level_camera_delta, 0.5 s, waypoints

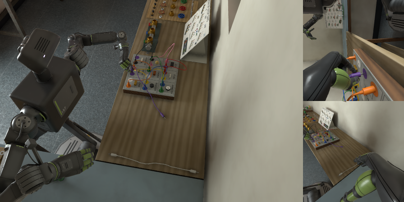R -272 868 363, -17 87 47, 94 -1 35, 96, tips 15 -12 123, 21 106 124, 4 106 125, -13 107 122, -28 104 102. L -105 1172 1099, 64 65 -40, 50 5 87, 1, tips 16 -37 124, 16 -61 125, 7 -45 65, -10 -42 58, -22 -41 52. Base. Camera 1247, 2 81 59, 100 -2 0

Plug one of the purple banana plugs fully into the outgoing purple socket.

R500500500t500500500i500500500 L499502501500500500499t501494498i501507498m500500500r500500499l501500501 B500500500
